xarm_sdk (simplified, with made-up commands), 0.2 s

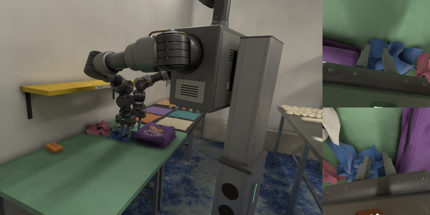R 581 -57 48, -1 9 -100, -85 -52 -4, 30. L 522 68 47, 3 -8 -100, 95 30 0, 30. Base. Camera -301 719 467, 64 -74 -23, -75 -66 6
right.set_servo_cartesian([581.0, -57.1, 48.2, -177.8, 4.7, -58.5])
right.set_gripper_position(232)
left.set_servo_cartesian([521.9, 67.7, 46.8, 179.9, 4.9, 107.3])
left.set_gripper_position(232)
base.move(0.0, 0.0, 0.0)

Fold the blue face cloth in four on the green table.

right.set_servo_cartesian([580.9, -57.2, 47.7, -177.8, 4.7, -58.4])
left.set_servo_cartesian([524.0, 68.6, 30.6, 180.3, 3.0, 109.7])
left.set_gripper_position(209)
